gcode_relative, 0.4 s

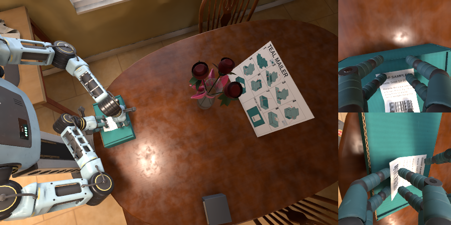R 274 1 850, 46 0 -89, 89 0 46, 9, tips 18 -12 131, 19 13 130, -19 13 130, -19 -12 131. L 384 -3 841, 7 -1 -100, -20 -98 0, 36, tips 19 26 131, 19 -26 131, -19 -22 131, -19 29 131. Base. Camera 505 -310 1825, 11 24 -96, 93 -37 1

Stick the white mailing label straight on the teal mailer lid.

T1 G91 G1 X-3.7 Y-0.8 Z-0.1 A0.0 B0.0 C0.0 S11.3
T1 M100 (middle) 0.0 1.2 0.6
T1 M100 (ring) 0.0 -1.1 0.7
T2 G91 G1 X0.0 Y0.0 Z0.0 A0.0 B0.0 C0.0 S36.6
T2 M100 (middle) 0.0 -3.3 0.0
T2 M100 (ring) 0.0 -1.2 -0.5
